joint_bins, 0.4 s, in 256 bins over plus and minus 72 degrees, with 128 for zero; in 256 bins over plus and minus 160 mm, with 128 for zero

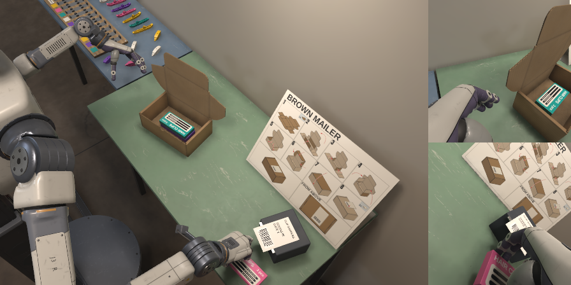R joints -47 48 32 111 54 -40 -8, 350 -531 850, 6 -14 -99, 100 5 5, 50, tips 15 14 124, 24 79 125, 6 79 125, -10 42 56, -22 41 52. L joints 9 34 -2 103 71 -75 12, 494 220 919, -23 -61 -76, -97 24 10, 96, tips 15 12 123, 21 -106 124, 4 -106 125, -12 -106 122, -28 -105 102. Torso joints 761. Base. Camera 59 -784 1927, 38 45 -81, 76 -65 0

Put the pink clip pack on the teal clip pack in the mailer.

142 131 117 145 110 111 150 94 128 128 128 128 128 128 128 128 128 128 128 128 128 128 128 128 128 128 128 128 128 128 255 128 128 128 128 128 128 128 128 128 128 128 128 128 128 128 128 128 128 128
